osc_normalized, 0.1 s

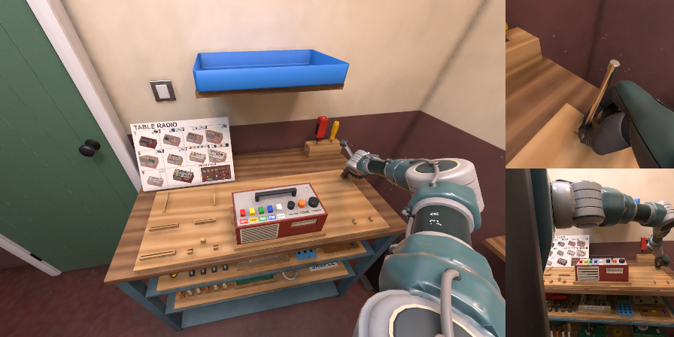R 475 -768 44, 42 -4 -91, -10 -99 -1, 3, tips 15 34 124, 16 60 125, 6 44 73, -10 40 65, -21 39 58. Base. Head -31 40. Camera 126 -50 636, 66 -39 -64, -51 -86 0

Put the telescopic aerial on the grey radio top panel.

[0.004, 0.003, 0.009, 0.000, 0.000, 0.000, 1.00, 0.000, 0.000, 0.000, 0.000, 0.000, 0.000, 0.000, 0.001, -0.010, 0.000, 0.000, -0.011, 0.000, 0.000, 0.000, 0.000, 0.000, 0.000, 0.000, 0.000]
